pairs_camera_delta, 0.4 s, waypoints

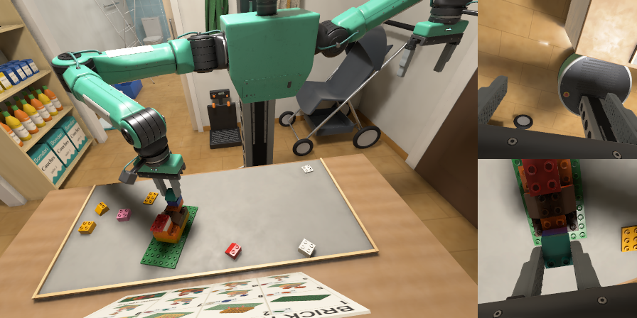R -190 91 609, 8 76 64, -98 -5 17, 30. L 530 -261 637, 6 76 65, -98 16 -9, 110. Base. Camera 567, -7 -76 -65

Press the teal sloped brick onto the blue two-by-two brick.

R: position x=+1 y=+1 z=+1 rotation rx=-0.1 ry=+0.0 rz=-0.1 grip=-13 | L: position x=+0 y=+0 z=+0 | base forward=+0 left=+0 turn_left=+0.0
